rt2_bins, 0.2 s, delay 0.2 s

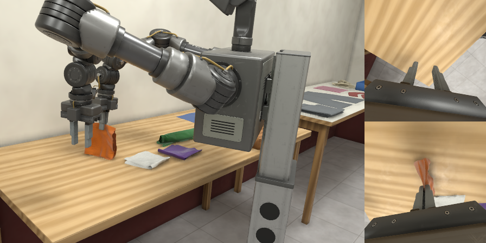R 579 -27 921, 2 13 -99, -12 -98 -13, 2. L 449 288 981, 1 0 -100, -100 -1 -1, 37. Base. Camera -146 1087 1346, 31 -91 -28, -94 -35 7

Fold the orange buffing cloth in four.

0 126 116 122 136 126 128 251 128 128 128 128 128 128 169 128 128 128
